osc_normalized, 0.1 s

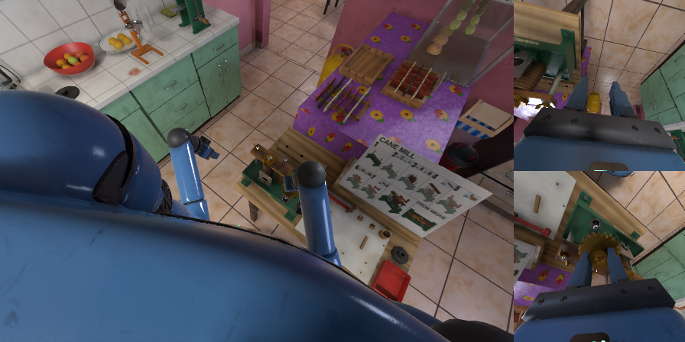R 387 15 1066, 20 13 -97, -50 87 1, 31. L 421 396 1014, 41 -11 -90, 26 97 0, 41. Base. Camera 88 26 1731, 41 19 -89, 41 -91 0

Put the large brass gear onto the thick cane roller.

[0.104, 0.081, 0.063, 0.013, -0.017, -0.001, 0.63, 0.000, 0.000, 0.000, 0.000, 0.000, 0.000, 0.13, 0.000, 0.000, 0.000]
